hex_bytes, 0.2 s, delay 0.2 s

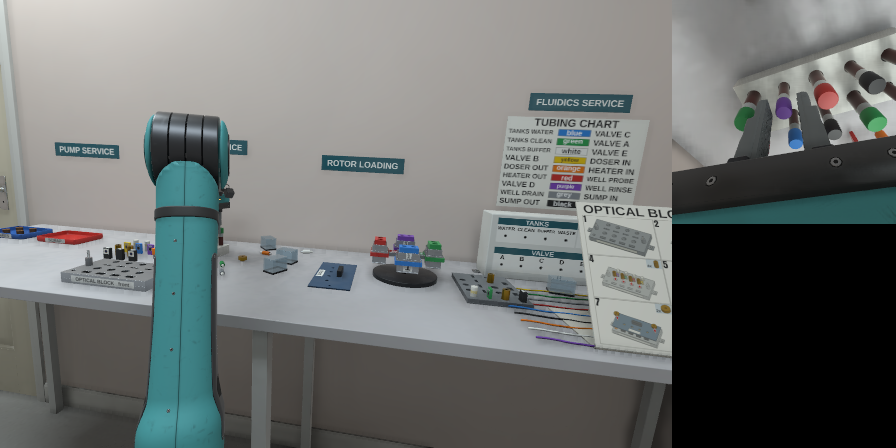R -391 226 1071, 0 100 0, -38 0 -93, 27. Base. Camera 312, 1 17 99, 100 -5 0

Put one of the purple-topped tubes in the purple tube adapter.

7FC7FE7F7800800800E49800800800
